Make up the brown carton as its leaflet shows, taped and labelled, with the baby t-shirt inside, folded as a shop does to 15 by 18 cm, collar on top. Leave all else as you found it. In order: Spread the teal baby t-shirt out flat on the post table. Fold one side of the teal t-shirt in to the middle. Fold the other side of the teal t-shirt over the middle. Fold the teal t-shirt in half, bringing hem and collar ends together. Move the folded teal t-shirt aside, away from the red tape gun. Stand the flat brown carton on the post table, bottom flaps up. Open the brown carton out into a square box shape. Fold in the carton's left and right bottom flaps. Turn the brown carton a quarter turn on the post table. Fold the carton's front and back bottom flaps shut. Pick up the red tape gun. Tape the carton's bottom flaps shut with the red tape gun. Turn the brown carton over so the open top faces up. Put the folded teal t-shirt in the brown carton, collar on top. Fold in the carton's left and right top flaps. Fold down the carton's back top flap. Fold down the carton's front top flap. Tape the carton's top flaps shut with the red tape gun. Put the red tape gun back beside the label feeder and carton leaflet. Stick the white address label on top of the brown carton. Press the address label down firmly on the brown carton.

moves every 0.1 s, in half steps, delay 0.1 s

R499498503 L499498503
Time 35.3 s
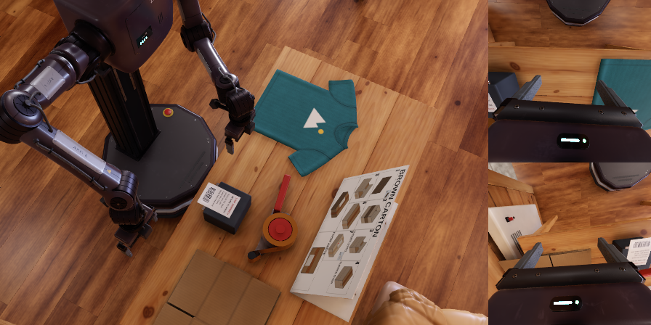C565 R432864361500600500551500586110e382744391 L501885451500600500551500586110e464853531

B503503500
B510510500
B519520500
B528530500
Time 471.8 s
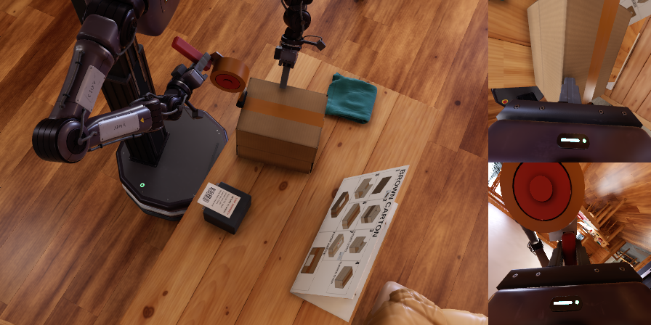C565 R476816482541518589433573516022e408749379 L535855481485580442480441422000e529753580

R491498503
R491498503
R493498505
R495500504
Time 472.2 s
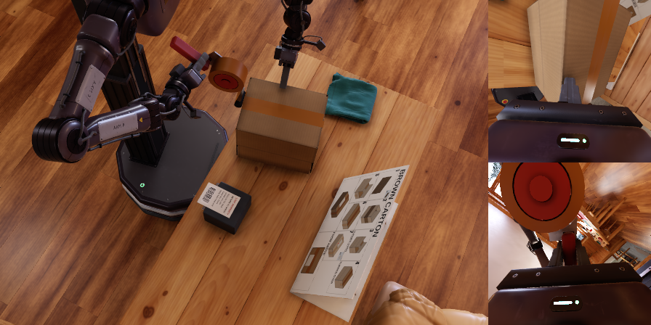C565 R474816482541518589433573516022e408749379 L535855481485580442480441422000e529753580

R495504504499500496500
R494508502
R494510502501500496500
R497510503501500496500
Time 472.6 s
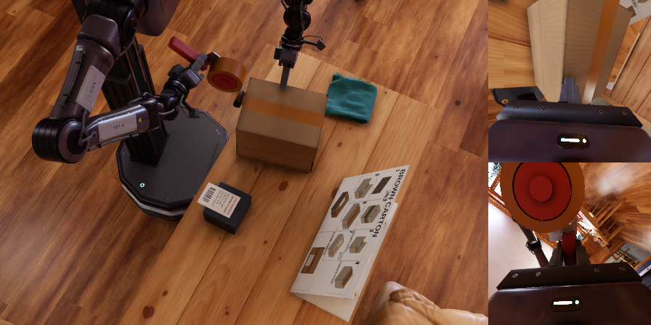C565 R473818482541518589434574516022e407750379 L535855481485580442480441422000e529753580

R499510503498500494500
R498512501
R501512502499500496500
R503510501500500494500
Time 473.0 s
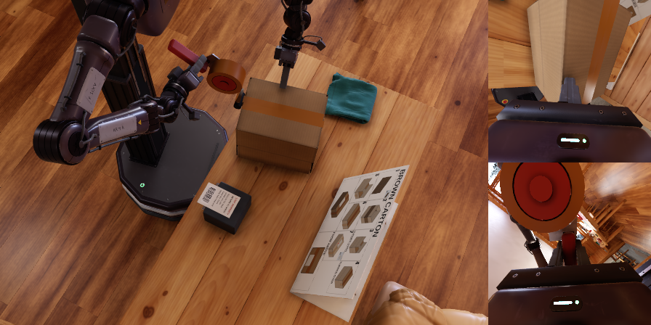C565 R473820483542517589436575515022e407753380 L535855481485580442480441422000e529753580

R503508501
hold
hold
hold
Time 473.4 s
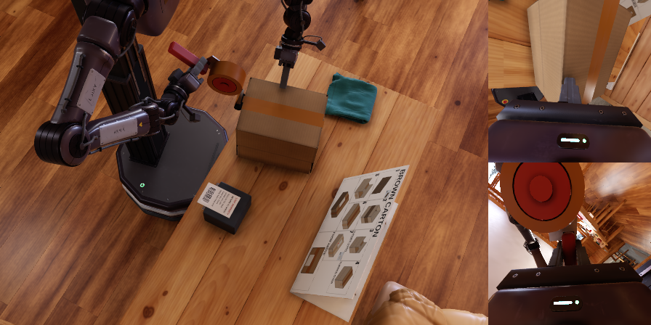C565 R473822483541517589436575515022e407754380 L535855481485580442480441422000e529753580

R502498499498502494500
R502500499
R504500501497500492500
R504500501497500491500
R506500500498502488500
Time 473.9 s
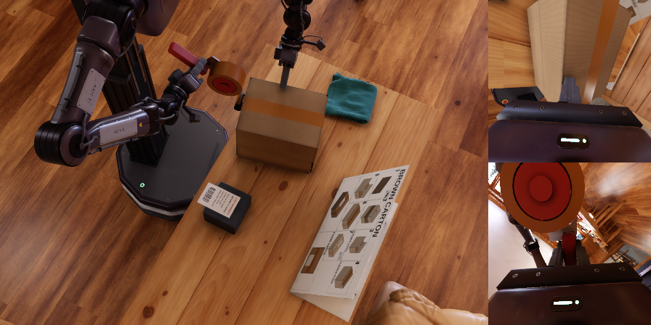C565 R473822483541517589436576515022e407754380 L535855481485580442480441422000e529753580

R506502500497502486500
hold
R506498500
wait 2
R506498500
R506500500
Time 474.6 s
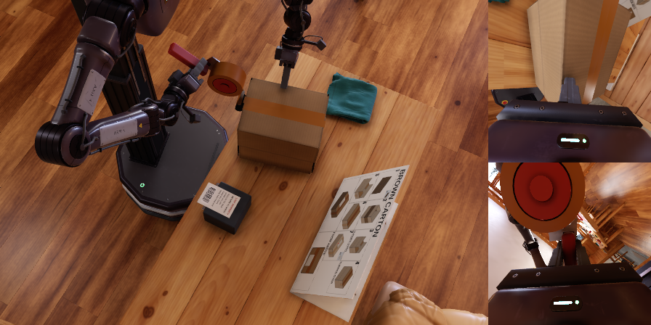C565 R473823482542517589438577515022e407756380 L535855481486580442480441422000e529753580

R506504500
R506506500496500489500
R506508500
R506508500498502488500
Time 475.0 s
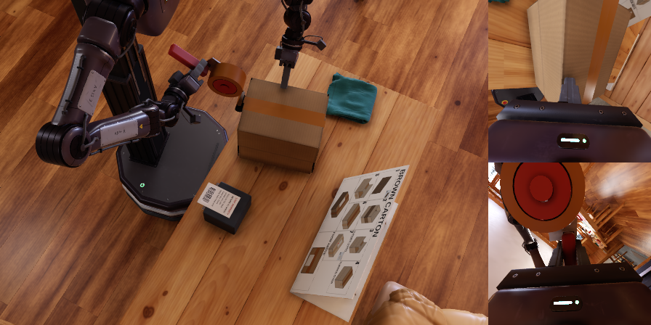C565 R473825483542517589438577514022e407757381 L535855481486580442480441422000e529753580

R506510500
R506512500
R506512500
R506512500
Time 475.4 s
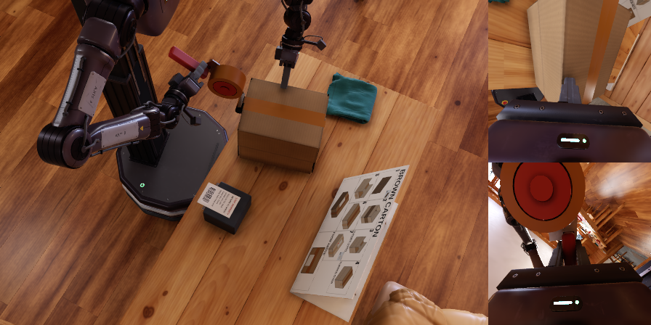C565 R473828483542516589439578515022e406760381 L535855481486580442480441422000e529753580

R506512500496502489500
R506510500
R506508500
R508508499
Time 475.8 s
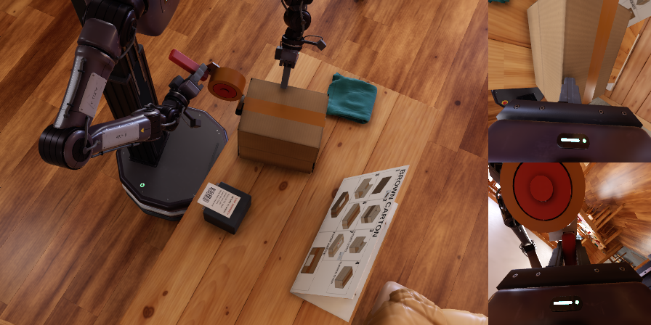C565 R472831483542516589439578515022e406762382 L535855481486580442480441422000e529753580

R508504497
R508500497
hold
R506498500
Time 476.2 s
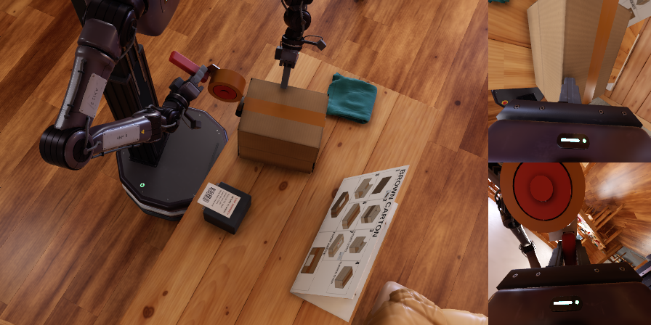C565 R472833483542516589439578514022e406763382 L535855481486580442480441422000e529753580

hold
hold
R510492499497502492500
R514488497499502498500
R520484497501502504500
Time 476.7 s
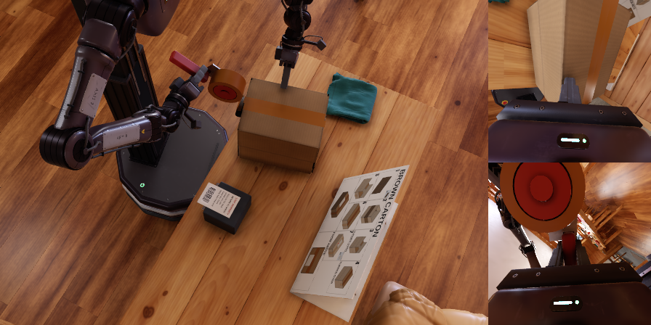C565 R473832482542517589437576515022e406763382 L535855481486580442480441422000e529753580

R522480497503500508500
R522478497503500509500
R522478497504502511500
R524478496505502515500
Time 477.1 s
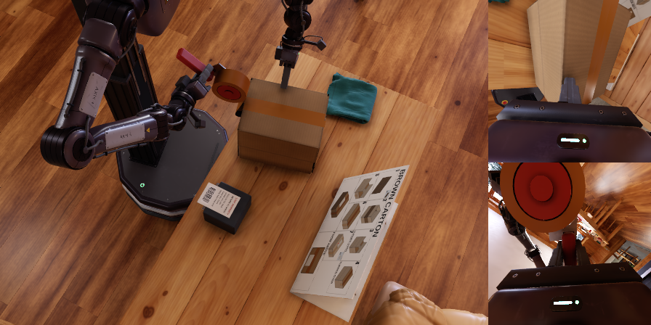C565 R478828481540519590428568517022e407761381 L535855481486580442480440422000e529753580

R524480496504500518500
R526480495504500518500
R526480495506500517500
R522484497505502513500
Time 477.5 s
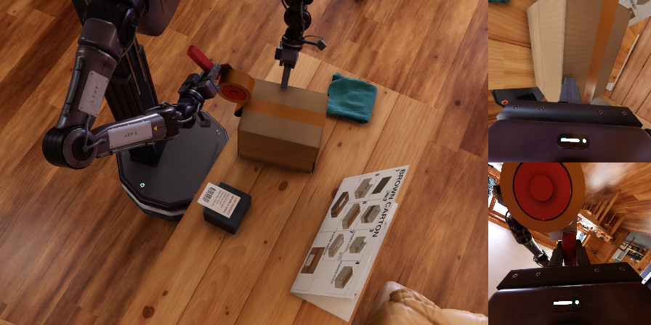C565 R484824480536522591418555519022e409760381 L535855481486580442480440422000e529753580

R514488497503502509500
R506492500
hold
hold
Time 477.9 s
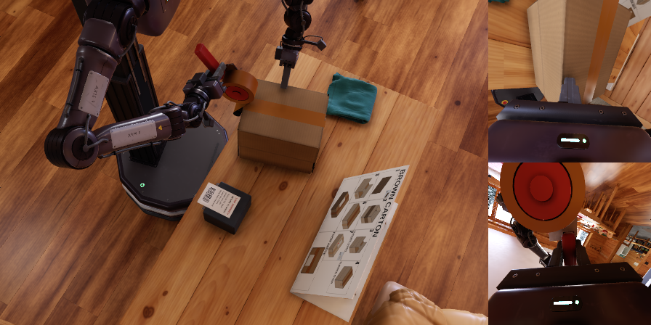C565 R486823479536523591416550521022e409760380 L535855481486580442480440422000e529753580

R494494502 L494506506
R489492504 L494502508
R480488505 L494498508
R472484505 L493490511
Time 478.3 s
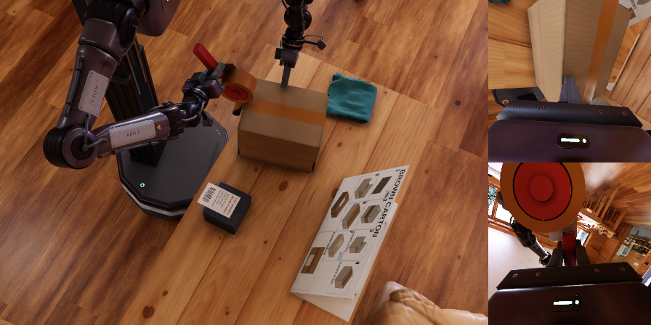C565 R484822479536522591416550521022e409758380 L535855481485581443480441422000e529753580

R470482504499498496500 L495484510
R470484504 L499480509
R472486499501500496500 L501482508
R477488493500500494500 L503484508500500500506
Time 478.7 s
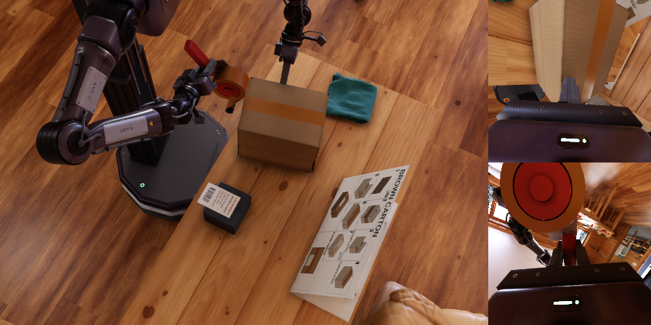C565 R478818479536522591417552521022e408750379 L535851483485581443480441421000e529750583

R481494488496498495500 L503486508
R483500483492498496500 L501488508499498503508
R483504476489496498500 L501490508499496504500
R481508469486494496500 L501492508501494508507
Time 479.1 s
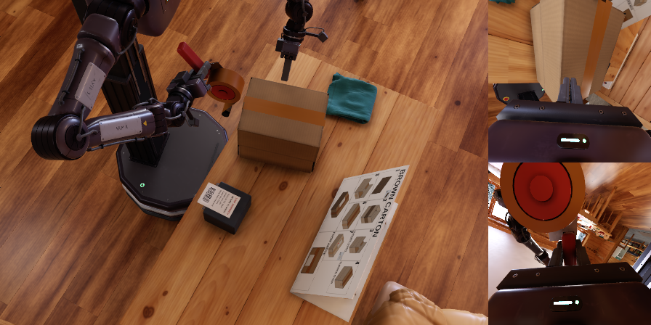C565 R474819475535526590417554516022e408742378 L536849484485581443483441421006e528749585

R481512462482494496500 L503490508500490511500
R479514457478494497500 L503490508498488513504
R476514455478492497500 L501490510499486515500
R475516454475492496500 L501490510500486517500
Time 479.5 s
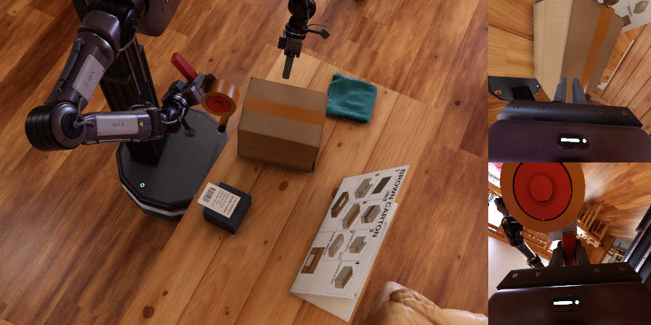C565 R470821467531538587417556505022e409734379 L537847485482579441494440421012e528749586

R477518451475492496500 L501492510498484520500
R476518449475492496500 L503492509499482522506
R476518449475492496500 L503490509500480523500
R478518450475492496500 L503488509500478525500
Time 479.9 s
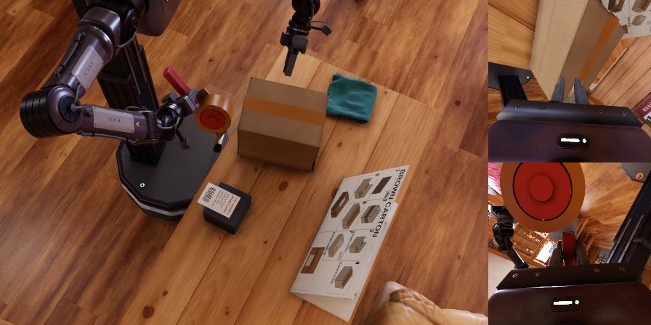C565 R465826454527554580419557488022e411720381 L538845487478575438516440422018e526751590

R482520449475492496500 L501490508498478526500
R485522446475492496500 L503490508498478526505
R490526442473492497500 L503490509499476528500
R493526439473492497500 L503490509498476530503
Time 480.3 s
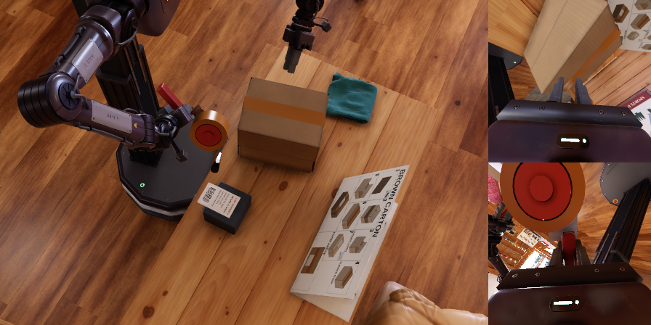C565 R462832441523568570421555472022e412714383 L538843489474570433542446427023e524754593

R495526436473492497500 L503490509497476529500
R496528434473492497500 L503492509499476528503e491510512
R498528435473492497500 L503492508499476528500e494506508
R500528434473492495500 L503492508499476528503
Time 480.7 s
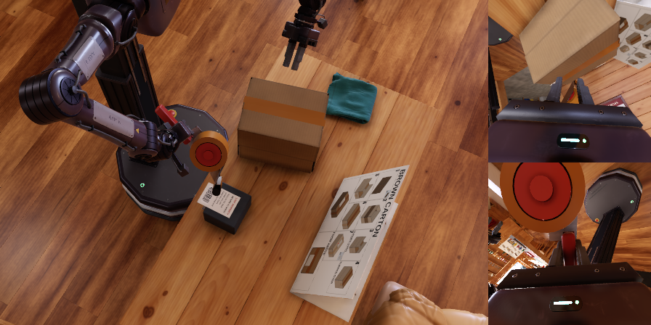C565 R462839427520580557424549458022e413713383 L540841490472563427565457438029e522756596

R502526432473492495500 L503492508499476528500
R503524435475492496500 L503490508499478528503
R504524437478492497500 L505492509498478526500
R503522435477492495500 L505492507498478524503
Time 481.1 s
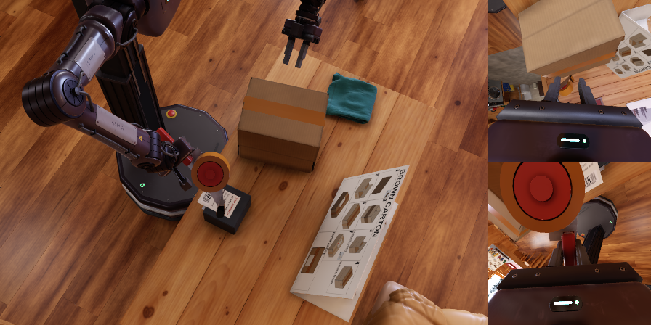C565 R462845412518588543428542445022e415714383 L541839491473557422583472451035e519759599

R503520431477494495500 L503494508498480524500
R507520430477494495500 L503494508499480522503
R508520427475492496500 L503494508498482520500
R510520425475492496500 L502494506498484520503
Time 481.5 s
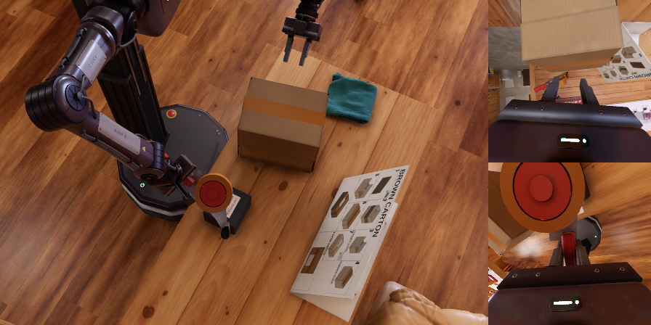C565 R464850396518594528432533434022e415717382 L542838492476552418593487465041e517761602

R512520424475494496500 L502494506500486517500
R513520421475494496500 L502496506498488513503
R514520423475492496500 L501496504500490511500
R512518426477492495500 L499496504499494509503
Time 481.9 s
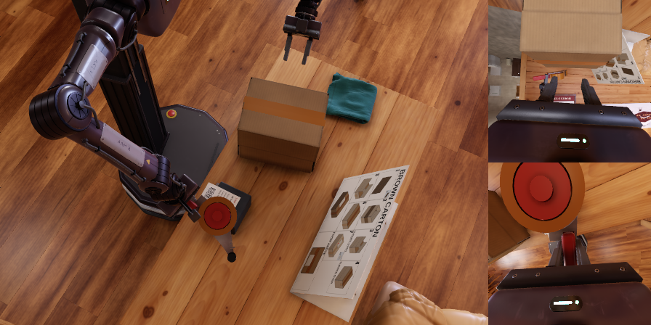C565 R467856378518598512436521426022e415723380 L543838493478549415596498474047e515763604

R513518428478494497500 L498498505500496506500
R514516430480494496500
R513514434480494496500 L499498503
R512512438482496496500
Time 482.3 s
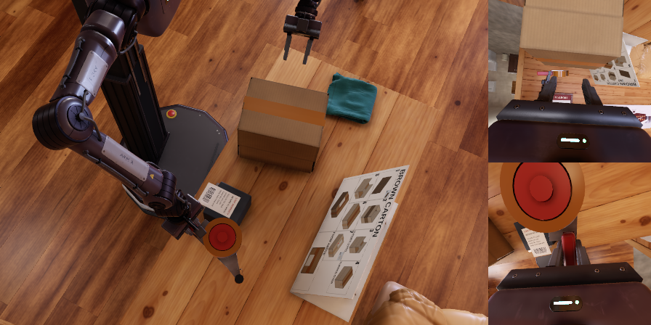C565 R470861362519598499441511420022e414731378 L543838493478548415597501476050e515763604

R513510445483496495500 L499498503498500501500
R511508452483496495500
R508506461486496496500
R506504468490496497500
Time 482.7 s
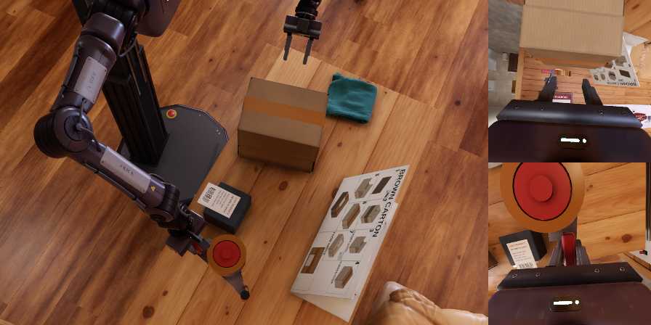C565 R472864351520597489443503418022e412739378 L543837493478548415597501476050e515763604

R505500479492498496500
R502498489
R501496497497500497500
hold
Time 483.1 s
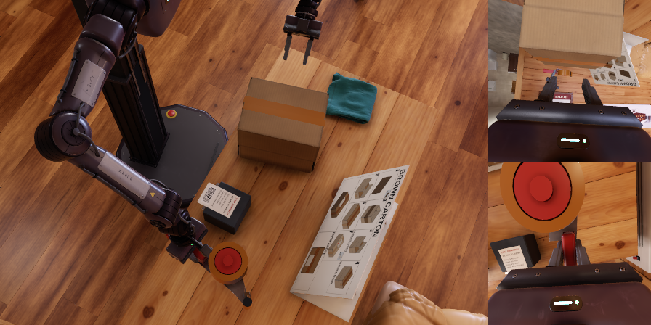C565 R473865347521597486444500417022e410742378 L543837493478548415597501475050e515763604

hold
R499494503
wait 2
R501494502 L498498505
L498498507
hold
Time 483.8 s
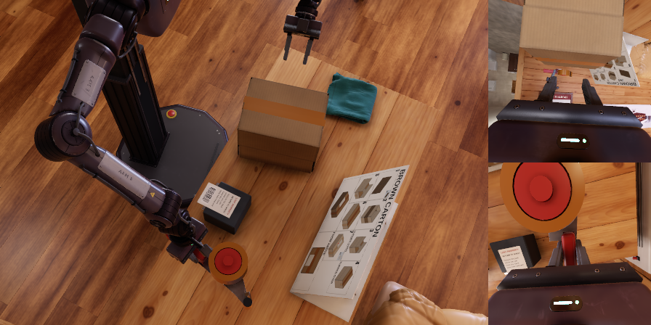C565 R474865347521597486444500417022e410742378 L543837493478548415597501476050e514763605

R499494503
hold
hold
R499498503 L499502503
R499506503e498518501 L499512503e503510497
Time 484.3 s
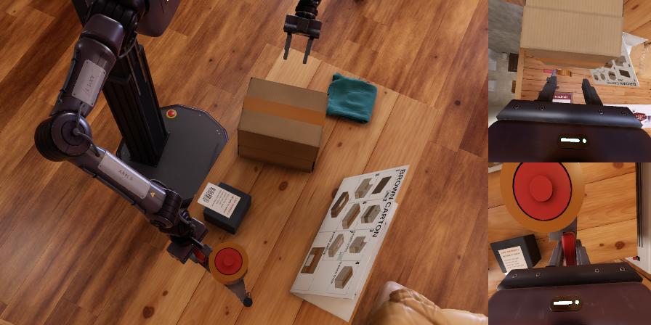C565 R474865347521597486444500417022e410743378 L543838493478548415597501476050e514763604

R499520503e500530500 L497524503e503524497
R501534502e500542500 L497536503e501538497
R499544503e496556501 L499546504e502546495
R499546503e494560502 L499550504e502548493
